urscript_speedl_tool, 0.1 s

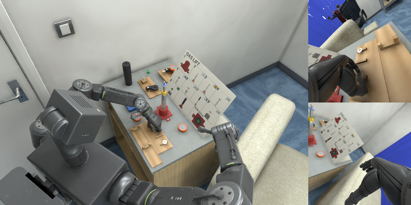R 260 819 494, 0 100 0, 56 0 83, 81, tips 13 -10 103, 18 89 104, 3 90 105, -11 90 102, -24 88 86. L -9 1114 735, -1 100 0, -86 0 51, 11, tips 15 -22 91, 14 -55 92, 5 -36 62, -8 -34 55, -18 -32 49. Base. Camera 1865, -1 77 64, 100 1 0

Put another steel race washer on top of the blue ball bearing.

speedl(in_tool([0.000, 0.000, 0.000, 0.00, 0.00, 0.00]), a=5) # right
rq_move(0) # right
set_thumb([0.000, 0.000, 0.000]) # right
set_index([0.000, 0.000, 0.000]) # right
set_middle([0.000, 0.000, 0.000]) # right
set_ring([0.000, 0.000, 0.000]) # right
set_little([0.000, 0.000, 0.000]) # right
speedl(in_tool([0.000, 0.000, 0.000, 0.00, 0.00, 0.00]), a=5) # left
rq_move(226) # left
set_thumb([0.000, 0.000, 0.000]) # left
set_index([-0.008, -0.035, 0.001]) # left
set_middle([0.000, 0.000, 0.000]) # left
set_ring([0.000, 0.000, 0.000]) # left
set_little([0.000, 0.000, 0.000]) # left
set_base([0.000, 0.000, 0.00])
